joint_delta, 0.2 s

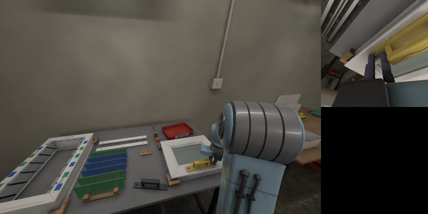R joints 11 9 -24 123 -10 56 154, 367 -200 61, 0 0 -100, 46 89 0, 13. Torso joints 354. Camera 30 165 557, 90 -20 -40, -22 -98 0

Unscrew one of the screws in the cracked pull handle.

R510498512502502494419487
